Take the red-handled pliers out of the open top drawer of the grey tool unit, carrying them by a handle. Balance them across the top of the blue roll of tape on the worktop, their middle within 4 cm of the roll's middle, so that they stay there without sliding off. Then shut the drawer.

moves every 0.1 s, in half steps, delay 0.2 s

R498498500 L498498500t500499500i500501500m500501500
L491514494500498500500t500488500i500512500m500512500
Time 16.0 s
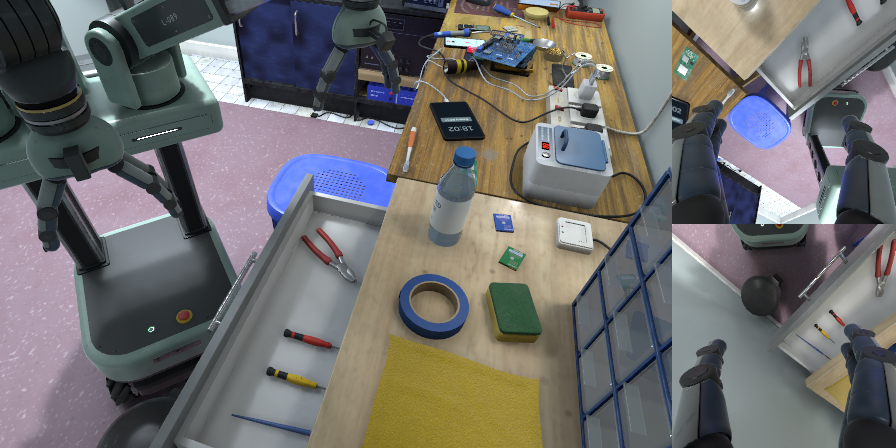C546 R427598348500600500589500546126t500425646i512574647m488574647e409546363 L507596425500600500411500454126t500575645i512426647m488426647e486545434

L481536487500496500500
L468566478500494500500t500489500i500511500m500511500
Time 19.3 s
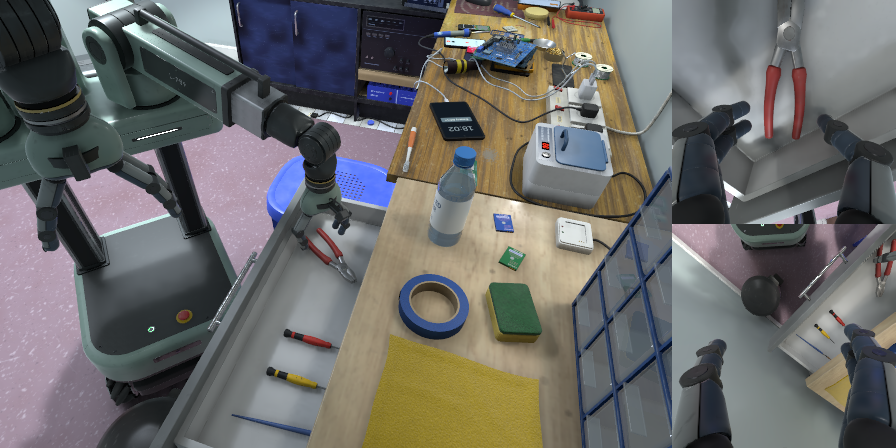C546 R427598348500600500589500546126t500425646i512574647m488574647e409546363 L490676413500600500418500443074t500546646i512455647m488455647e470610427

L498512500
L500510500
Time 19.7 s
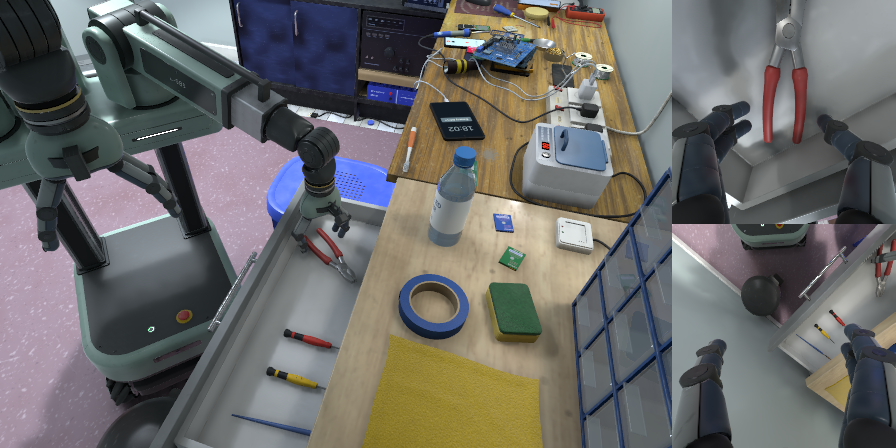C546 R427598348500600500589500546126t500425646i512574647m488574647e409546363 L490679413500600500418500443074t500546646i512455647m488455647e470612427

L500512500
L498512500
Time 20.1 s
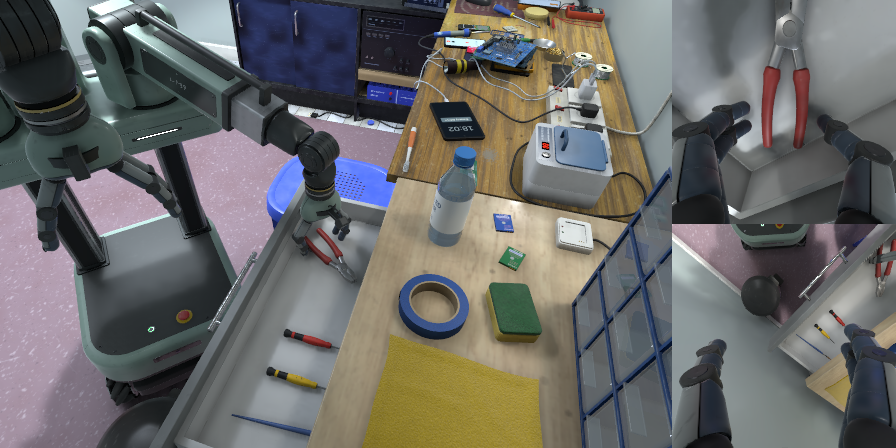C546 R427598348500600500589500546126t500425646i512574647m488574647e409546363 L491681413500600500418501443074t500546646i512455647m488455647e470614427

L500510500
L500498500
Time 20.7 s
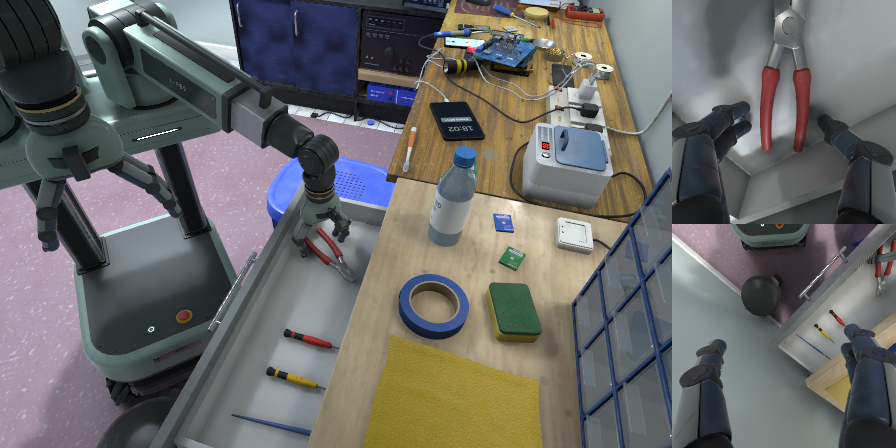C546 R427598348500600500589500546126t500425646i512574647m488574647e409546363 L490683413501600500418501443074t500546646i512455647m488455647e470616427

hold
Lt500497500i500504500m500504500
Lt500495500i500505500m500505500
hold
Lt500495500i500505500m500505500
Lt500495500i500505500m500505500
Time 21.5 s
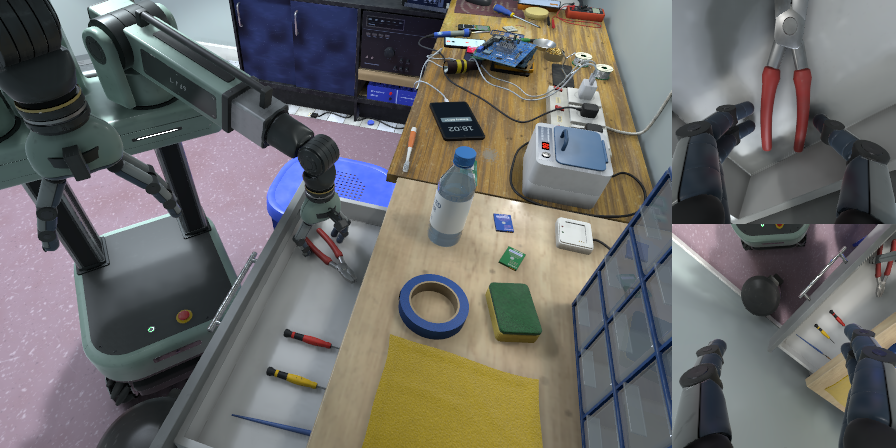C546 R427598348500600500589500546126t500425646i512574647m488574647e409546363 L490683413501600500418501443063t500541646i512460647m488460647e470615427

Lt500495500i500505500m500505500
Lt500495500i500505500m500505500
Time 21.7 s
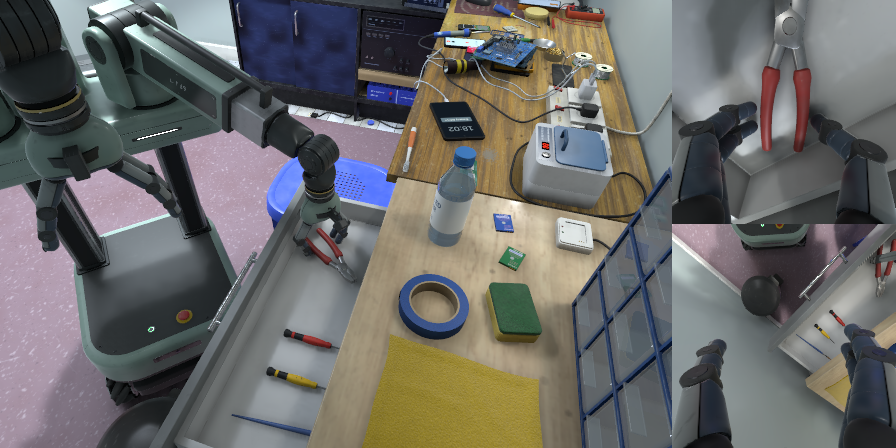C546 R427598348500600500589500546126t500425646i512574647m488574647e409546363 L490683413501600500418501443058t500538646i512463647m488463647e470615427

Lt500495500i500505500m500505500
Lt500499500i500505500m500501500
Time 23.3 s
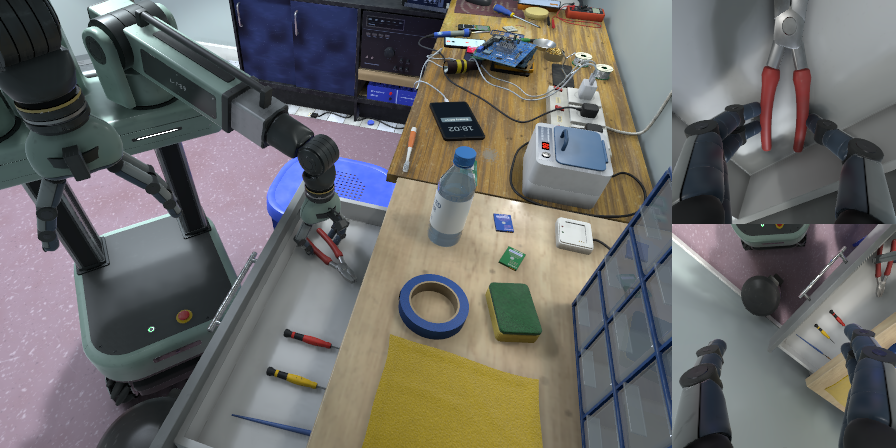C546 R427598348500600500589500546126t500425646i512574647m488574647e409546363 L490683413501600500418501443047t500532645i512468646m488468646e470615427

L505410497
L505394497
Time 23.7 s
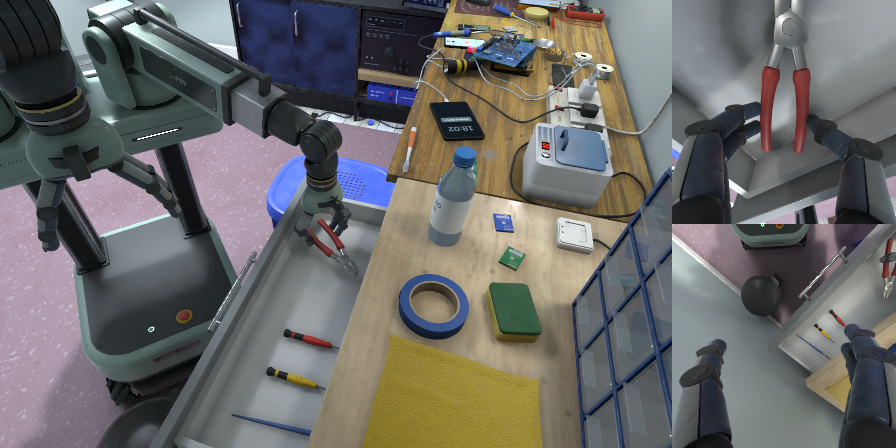C546 R427598348500600500589500546126t500425646i512574647m488574647e409546363 L491673413500600500418500443047t500532645i512468646m488468646e471608426

L500374500498498500500
L503374495497496497500
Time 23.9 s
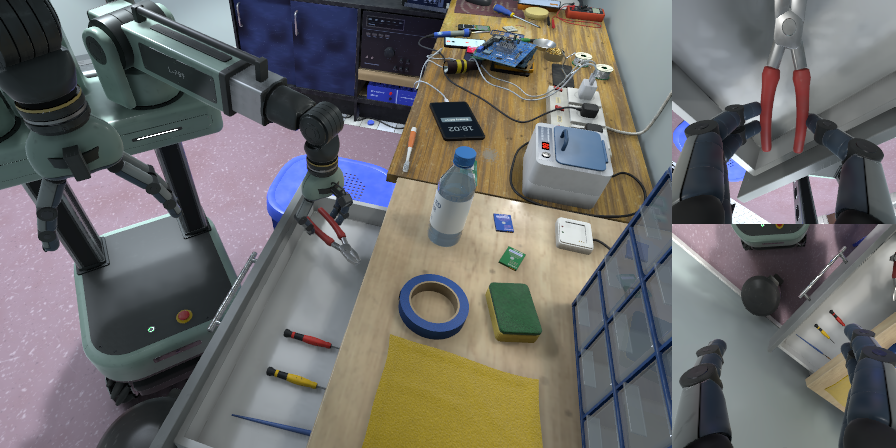C546 R427598348500600500589500546126t500425646i512574647m488574647e409546363 L492663413500600500418500443047t500532645i512468646m488468646e471600427

L512380484495494497500
L531408458495492497500
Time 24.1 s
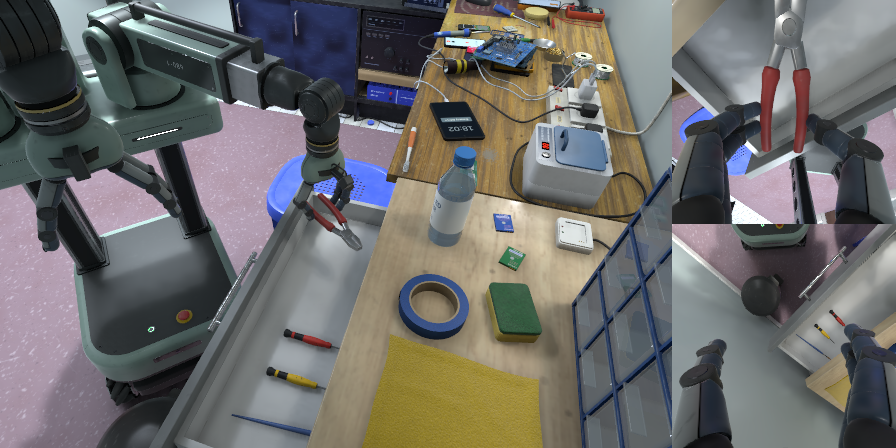C546 R427598348500600500589500546126t500425646i512574647m488574647e409546363 L492652413500600499418500443047t500532645i512468646m488468646e471591427

L550440432495492497500
L565472411495492497500
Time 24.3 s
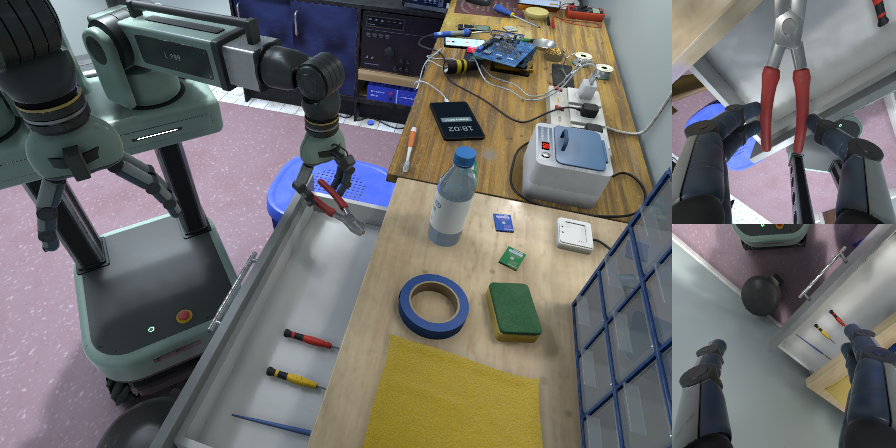C546 R427598348500600500589500546126t500425646i512574647m488574647e409546363 L493642412501600498419500441047t500532645i512468646m488468646e471583427

L572488402495492495500
L574498399495492495500
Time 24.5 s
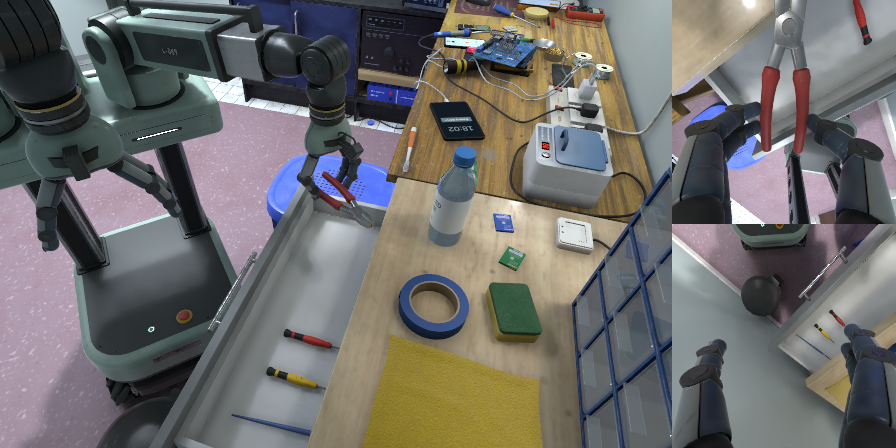C546 R427598348500600500589500546126t500425646i512574647m488574647e409546363 L496636407502600496421499439047t500532645i512468646m488468646e474578423

L574500399495492495500
L574500399493492494500
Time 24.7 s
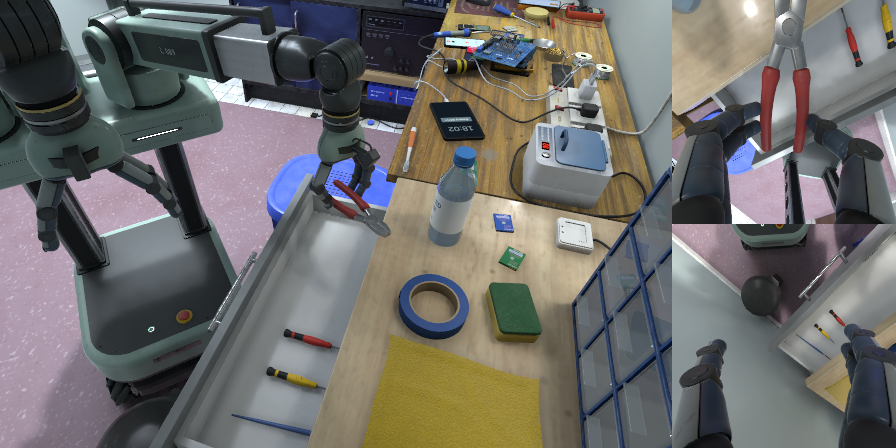C546 R427598348500600500589500546126t500425646i512574647m488574647e409546363 L503634399503600495422499437047t500532645i512468646m488468646e480577416

L574498401493492494500
L572498400493494494500
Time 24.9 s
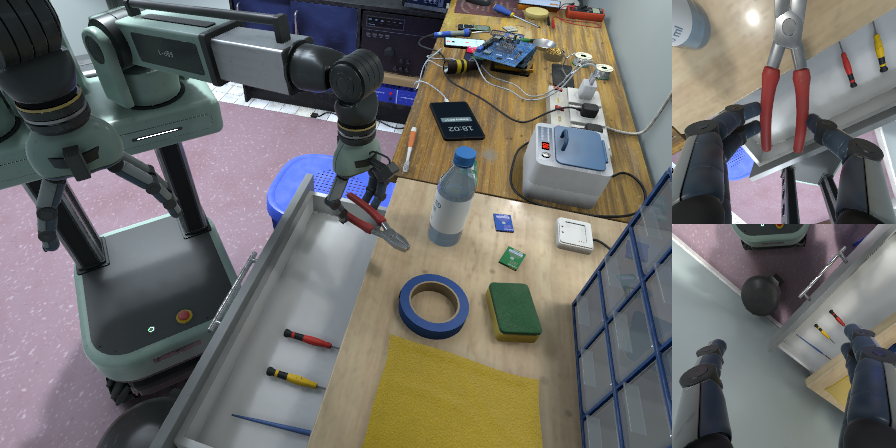C546 R427598348500600500589500546126t500425646i512574647m488574647e409546363 L509635390504600494424500436047t500532645i512468646m488468646e486577408

L572498400493494494500
L569500406495494495500
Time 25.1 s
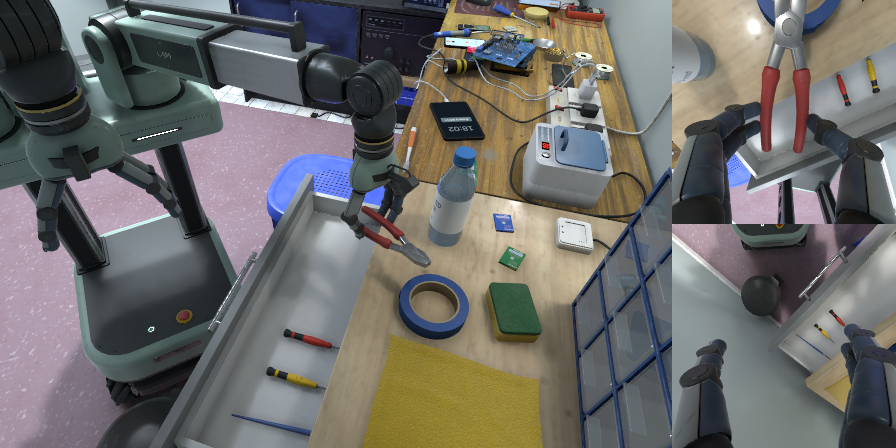C546 R427598348500600500589500546126t500425646i512574647m488574647e409546363 L516635381506600493425500434047t500532645i512468646m488468646e492577401

L562504416495494495500
L544516441497494497500
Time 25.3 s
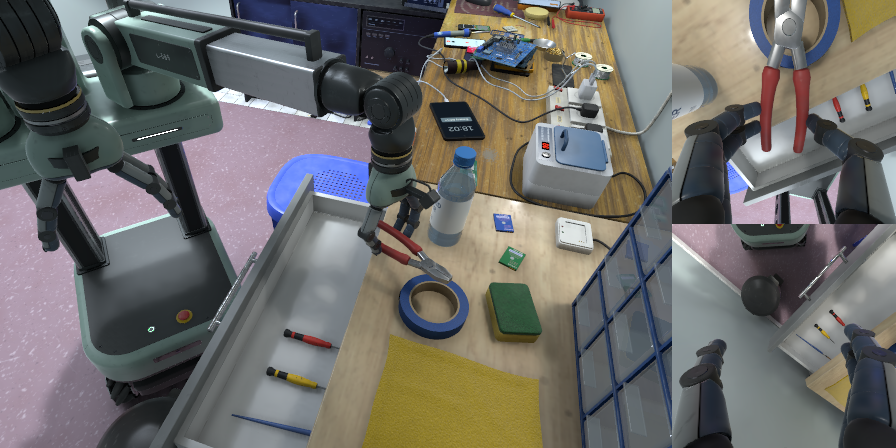C546 R427598348500600500589500546126t500425646i512574647m488574647e409546363 L523635372507599491426500432047t500532645i512468646m488468646e498577393

L525526465497496497500
L510524486
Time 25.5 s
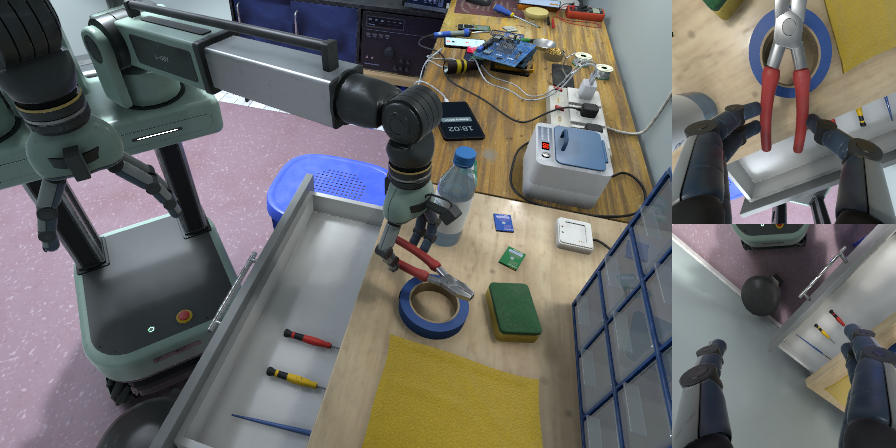C546 R427598348500600500589500546126t500425646i512574647m488574647e409546363 L528636364509599490428500431047t500532645i512468646m488468646e504577386

hold
hold
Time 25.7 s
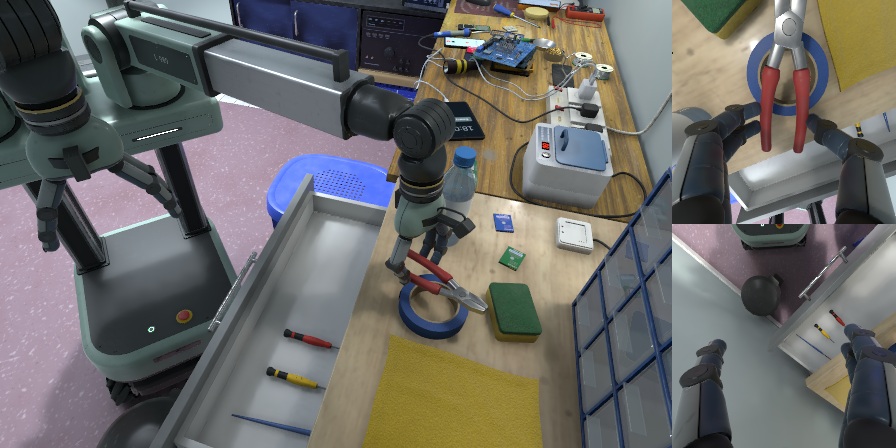C546 R427598348500600500589500546126t500425646i512574647m488574647e409546363 L531638360509599490429500430047t500532645i512468646m488468646e506579383

hold
hold
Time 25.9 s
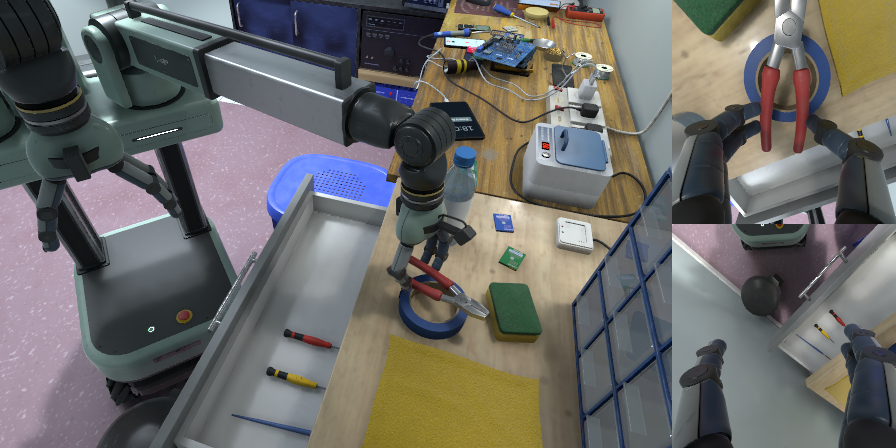C546 R427598348500600500589500546126t500425646i512574647m488574647e409546363 L532640360510599489429500430047t500532645i512468646m488468646e506581382

hold
L498498501
L496500501
L493504502499502498500
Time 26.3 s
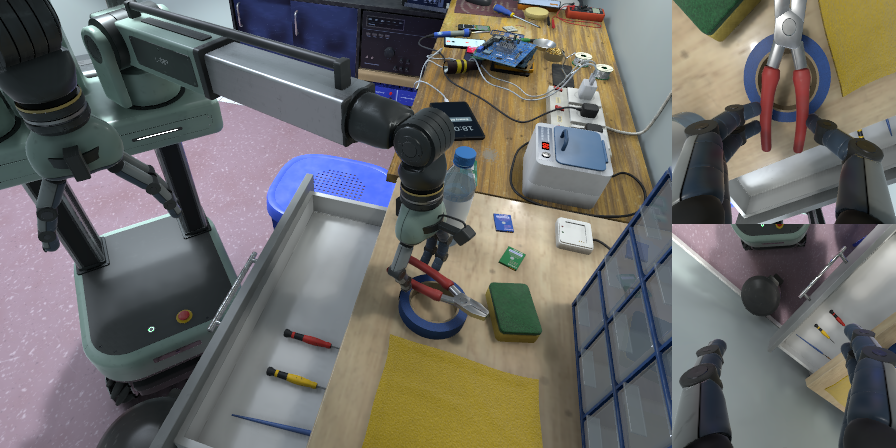C546 R427598348500600500589500546126t500425646i512574647m488574647e409546363 L532640360510599489429500430047t500532645i512468646m488468646e506581382

L491506504
L490508506
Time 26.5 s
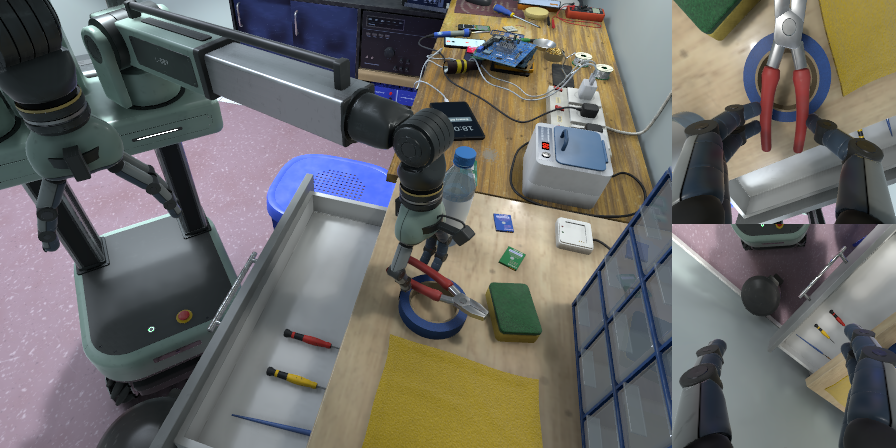C546 R427598348500600500589500546126t500425646i512574647m488574647e409546363 L532640360510599489429500430047t500532645i512468646m488468646e506581383

L493508504500500500500
L495510503
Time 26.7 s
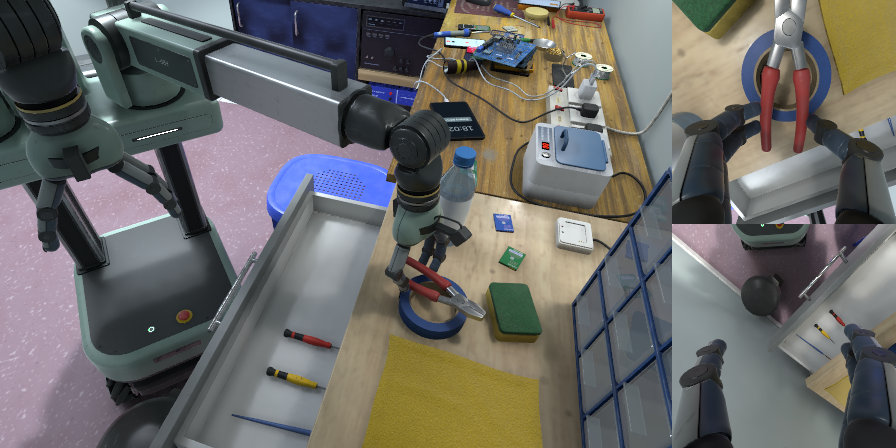C546 R427598348500600500589500546126t500425646i512574647m488574647e409546363 L531641360511599489428500430047t500532645i512468646m488468646e505582383

L498510501
L498510500
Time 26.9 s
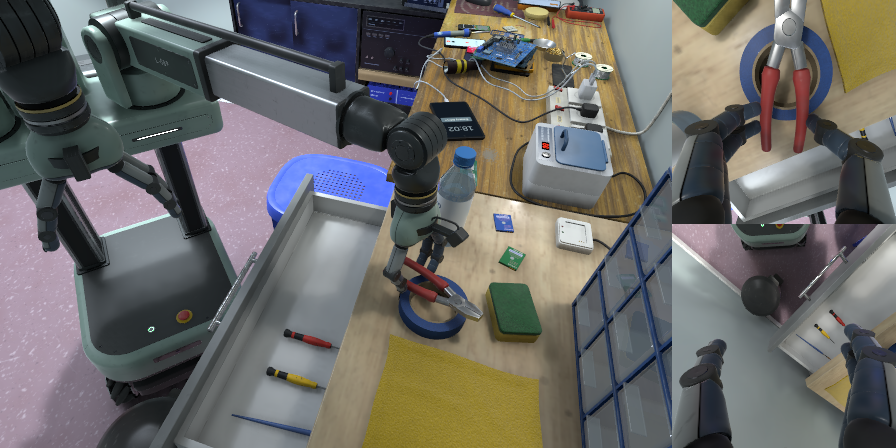C546 R427598348500600500589500546126t500425646i512574647m488574647e409546363 L530642361511599489428500430047t500532645i512468646m488468646e504583384

L498510500
L498510500
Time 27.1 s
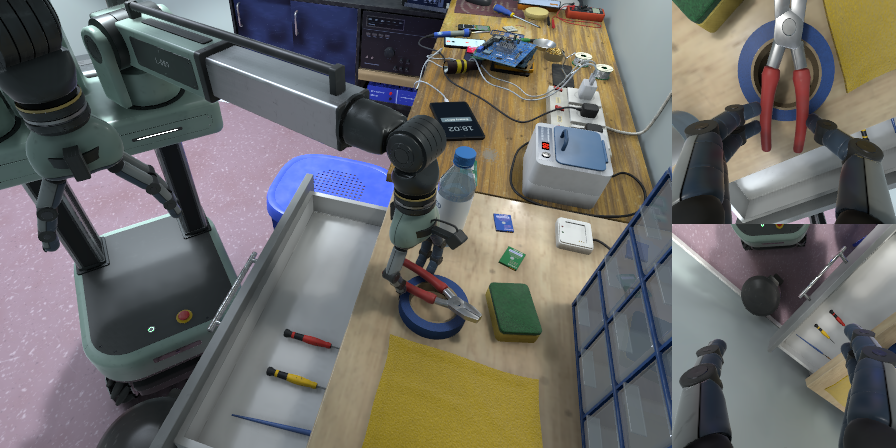C546 R427598348500600500589500546126t500425646i512574647m488574647e409546363 L530644361510599489428500430047t500532645i512468646m488468646e504584384

L498510500
L498508500
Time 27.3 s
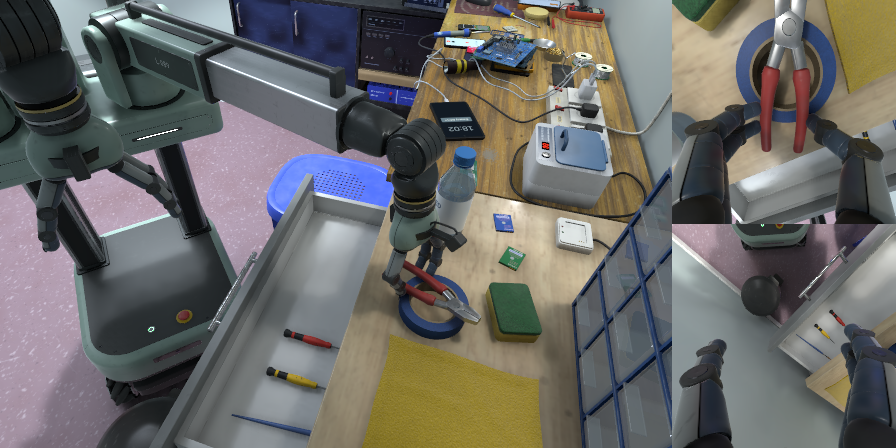C546 R427598348500600500589500546126t500425646i512574647m488574647e409546363 L530645361510599489428500430047t500532645i512468646m488468646e504585384

L498496500
hold
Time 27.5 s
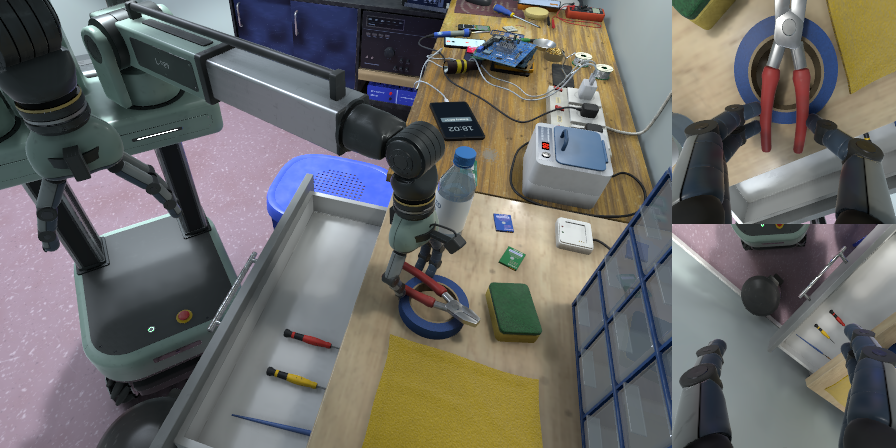C546 R427598348500600500589500546126t500425646i512574647m488574647e409546363 L530646361511599489428500430047t500532645i512468646m488468646e504586384

hold
hold
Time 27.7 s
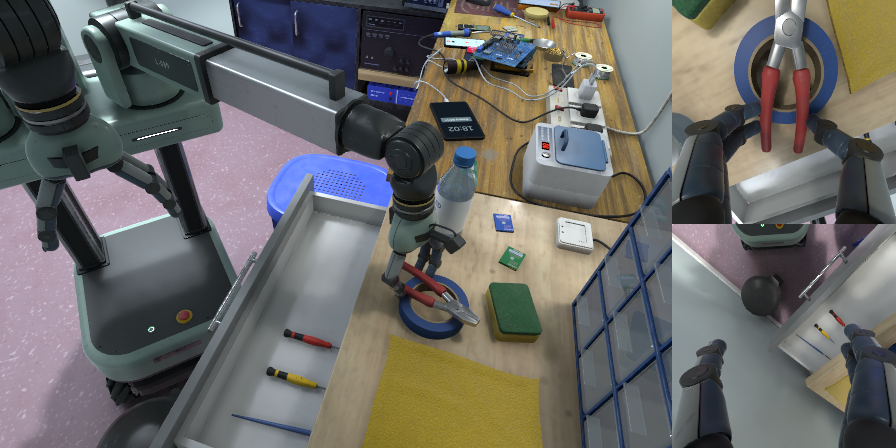C546 R427598348500600500589500546126t500425646i512574647m488574647e409546363 L530646361511599489428500430047t500532645i512468646m488468646e504586383

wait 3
L500496502t500479494i500517495m500517496
Lt500485497i500513497m500512498
Lt500489498i500510498m500509499
Lt500491499i500508499m500507499
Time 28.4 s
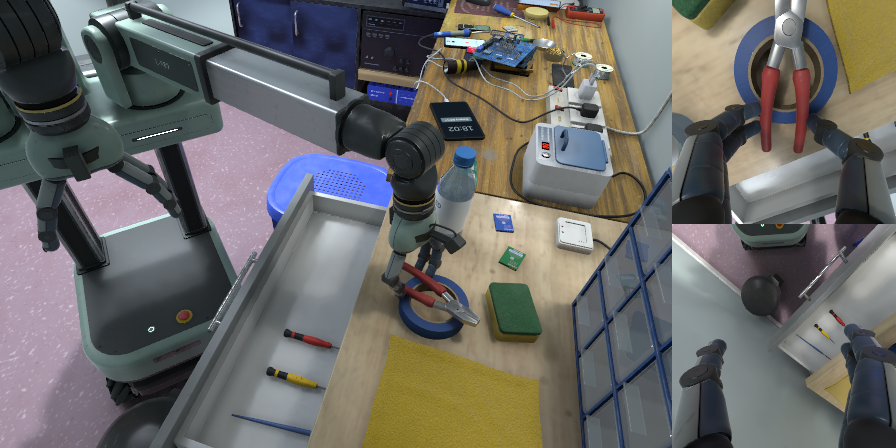C546 R427598348500600500589500546126t500425646i512574647m488574647e409546363 L530645361511599489428500430047t500533645i512468646m488468646e504586383

Lt500494499i500505499m500505499
Lt500497500i500502500m500502500
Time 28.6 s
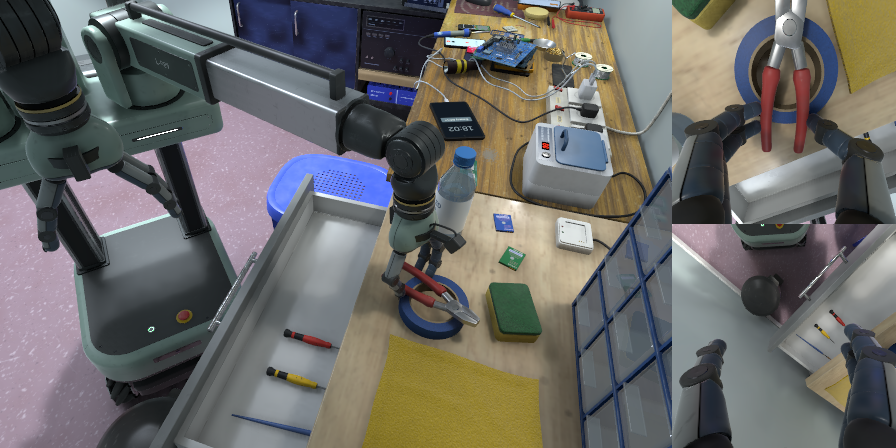C546 R427598348500600500589500546126t500425646i512574647m488574647e409546363 L530645361511599489428500430048t500533645i512468646m488468646e504586384

Lt500501500i500499500m500499500
Lt500503500i500497500m500497500
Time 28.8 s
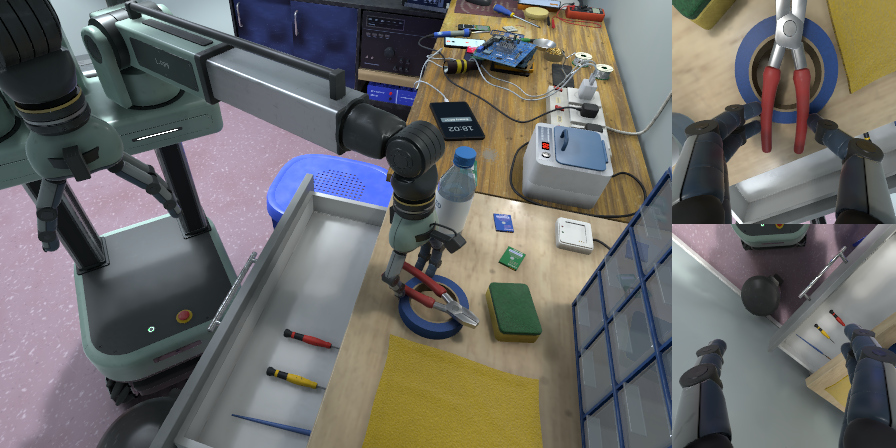C546 R427598348500600500589500546126t500425646i512574647m488574647e409546363 L530645361511599489428500430049t500534646i512468647m488467646e504586384

Lt500504500i500495500m500495500
Lt500510499i500489500m500489500
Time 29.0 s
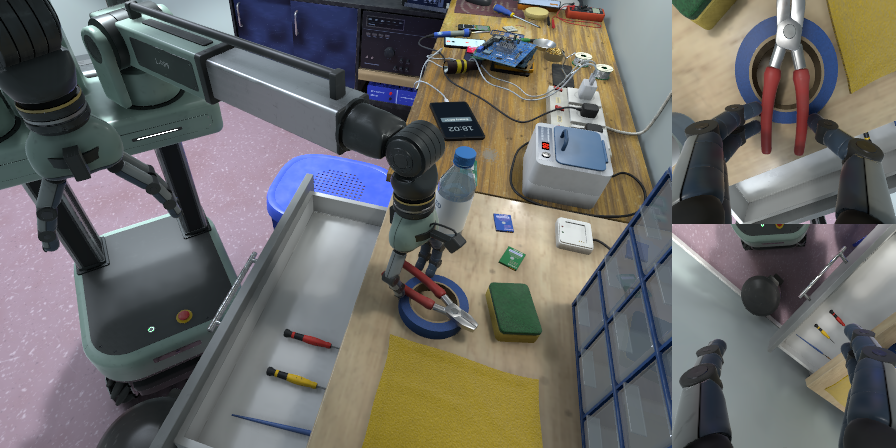C546 R427598348500600500589500546126t500425646i512574647m488574647e409546363 L530645361511599489428500430050t500535646i512468647m488467646e504586384

Lt500508500i500491500m500492500
Lt500505500
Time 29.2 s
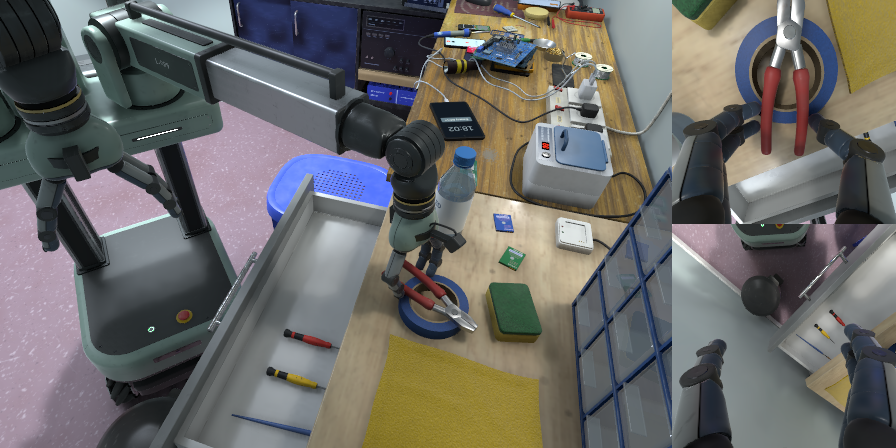C546 R427598348500600500589500546126t500425646i512574647m488574647e409546363 L530645361511599489428500430054t500537646i512466647m488465646e504586384

hold
hold
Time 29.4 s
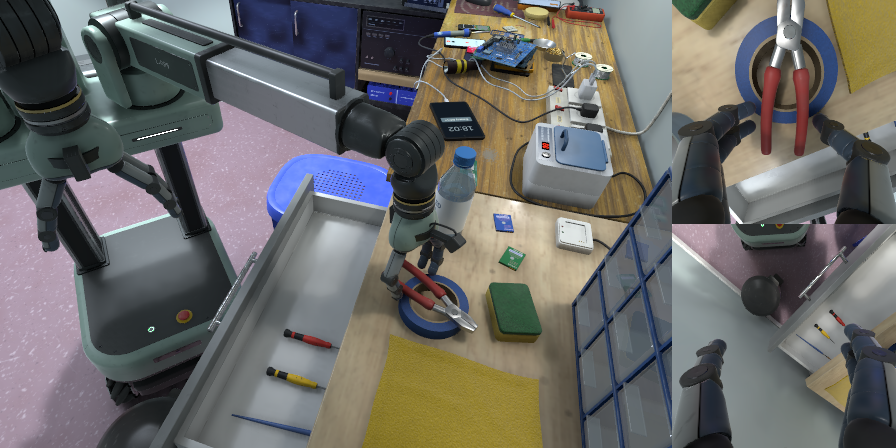C546 R427598348500600500589500546126t500425646i512574647m488574647e409546363 L530645361511599489428500430066t500543645i512460647m488458646e504586384

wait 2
R498494500 L498492500
R498480500e500482500 L498480500e500482498
R498462500e500464500 L498462500e500464498
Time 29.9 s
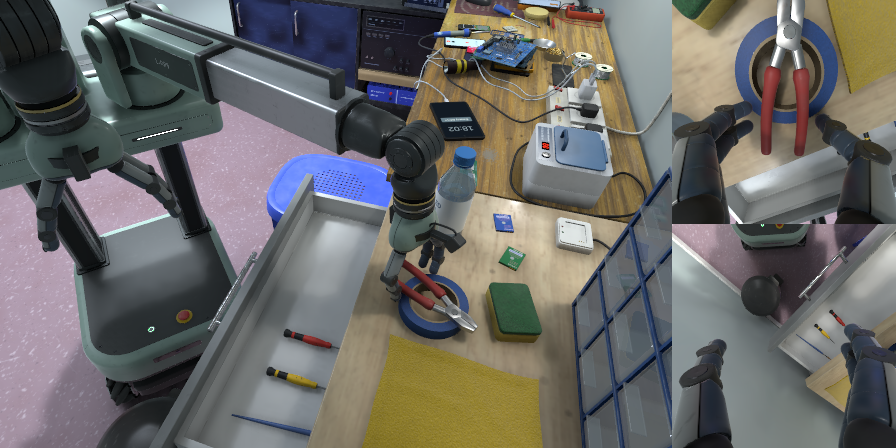C546 R427598348500600500589500546126t500425646i512574647m488574647e409546363 L530645361511599489428500430069t500544646i512457647m488457646e504586384

R500448500e500450500 L500448500e502450499
R500450500e500452500 L500450500e502452499
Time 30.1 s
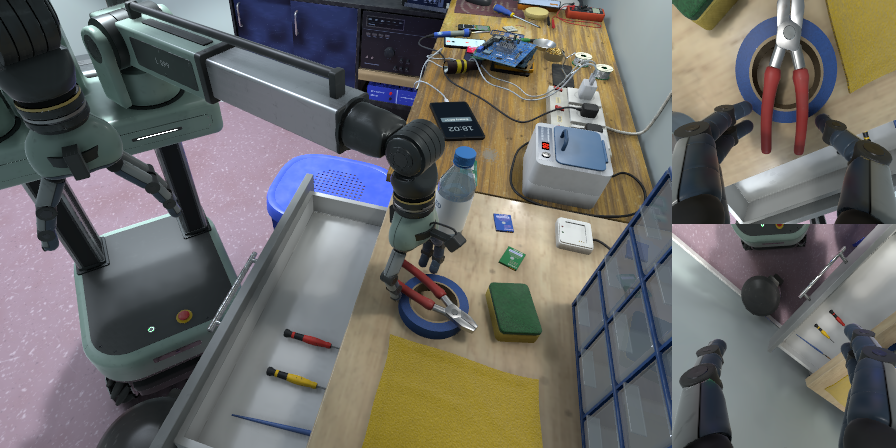C546 R427597348500600500589500546126t500425646i512574647m488574647e409545363 L530644361511599489428500430069t500544646i512457647m488457646e504585384

R500460500e500462500 L500460500e503460497
hold
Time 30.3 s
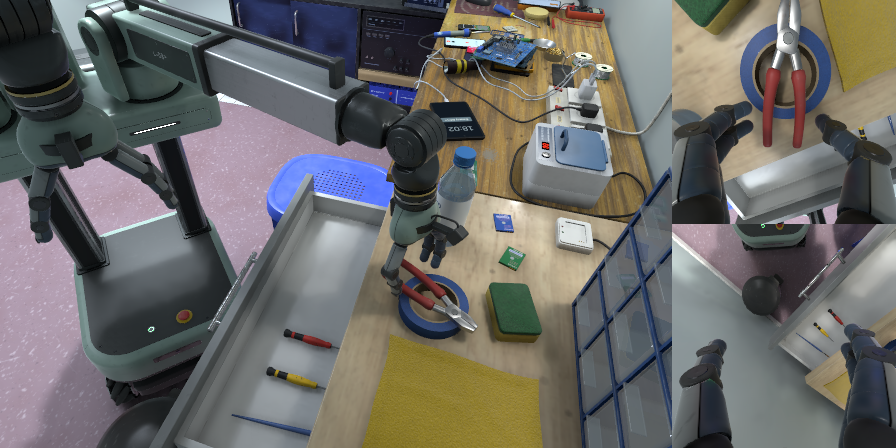C546 R427593348500600500589500546126t500425646i512574647m488574647e409541363 L530640361511599489428500430069t500544646i512457647m488457646e504581384

hold
hold
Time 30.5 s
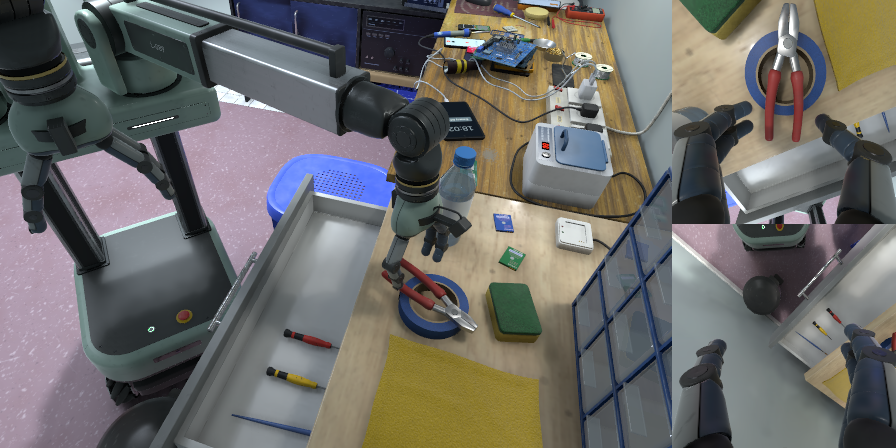C546 R427589348500600500589500546126t500425646i512574647m488574647e409537363 L530636361511599489428500430069t500544646i512457647m488457646e504577384

hold
hold
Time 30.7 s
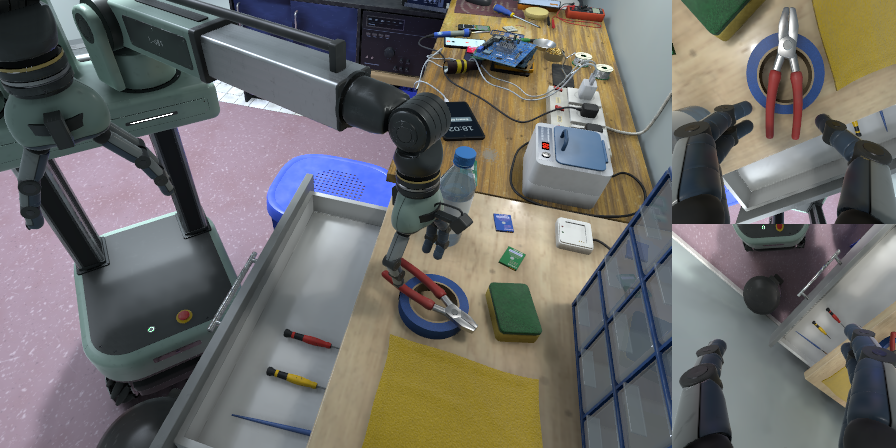C546 R427588348500600500589500546126t500425646i512574647m488574647e409536363 L530635361511599489428500430069t500544646i512457647m488457646e504576384

R498498501 L471500507501496502500
L441506512504492507500
L410512521506486510500
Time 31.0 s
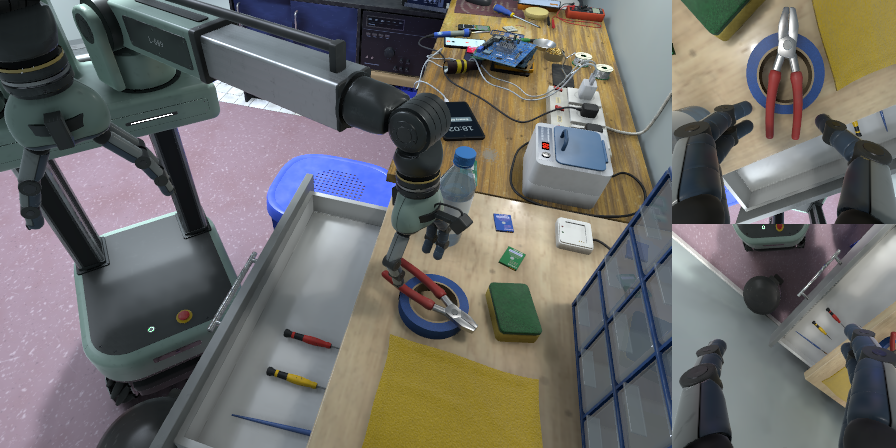C546 R427588348500600500589500546126t500425646i512574647m488574647e409536363 L530635361511599489428500430069t500544646i512457647m488457646e504576384

L393516525508484510500
L380520528507482512500
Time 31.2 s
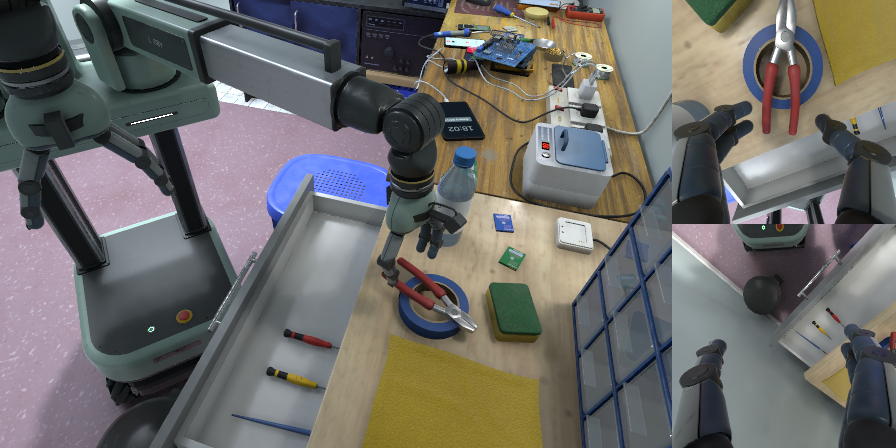C546 R427588348500600500589500546126t500425646i512574647m488574647e409536363 L526636362509599490430499429069t500544646i512457647m488457646e501576384

L375520529507482512500
L371520530509480515500
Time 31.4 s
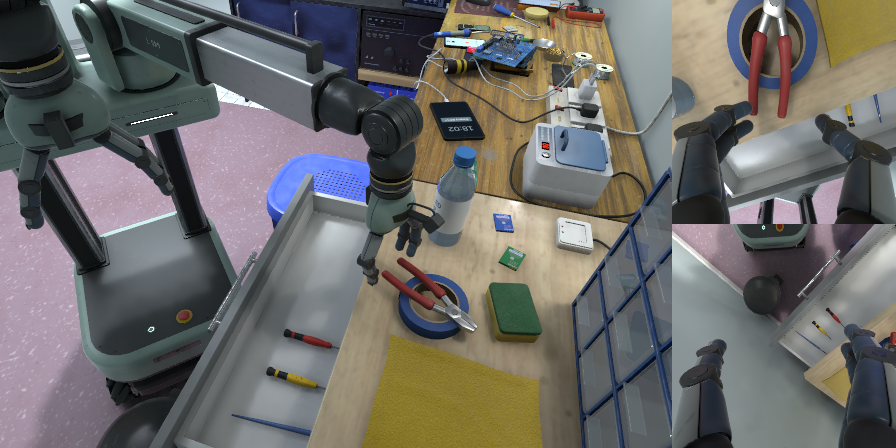C546 R427588348500600500589500546126t500425646i512574647m488574647e409536363 L520637363507599491432499426069t500544646i512457647m488457646e495577385

L371520530509480515500
L371520530509480515500
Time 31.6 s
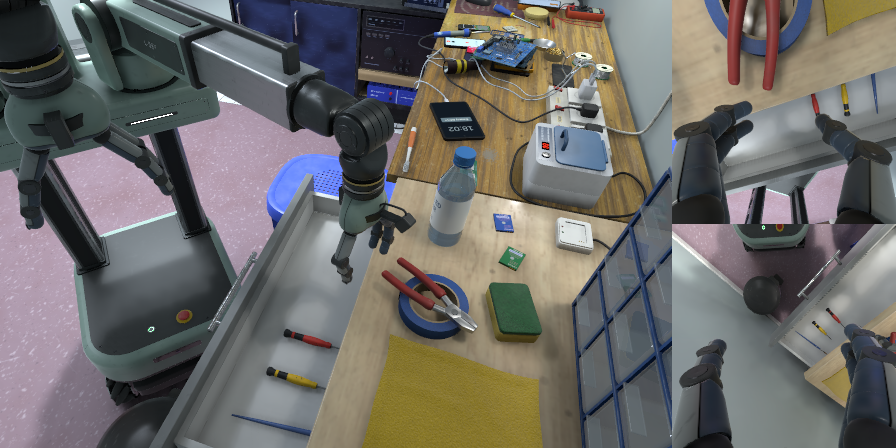C546 R427588348500600500589500546126t500425646i512574647m488574647e409536363 L507639366504600494437498422069t500544646i512457647m488457646e486579387

L371520530509480515500
L371520532509480515500
